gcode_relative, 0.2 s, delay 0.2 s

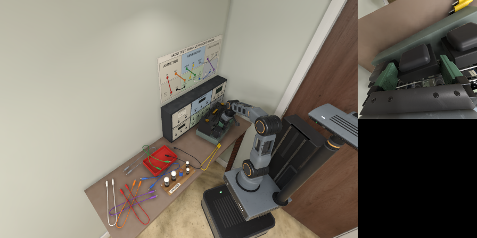R 48 -394 119, 4 -12 -99, 95 31 0, 89. Base. Camera 688 397 1039, -23 -69 -68, -95 31 1

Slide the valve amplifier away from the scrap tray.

G91 G1 X-0.6 Y-0.2 Z-0.3 A0.0 B0.0 C0.0 S74.4
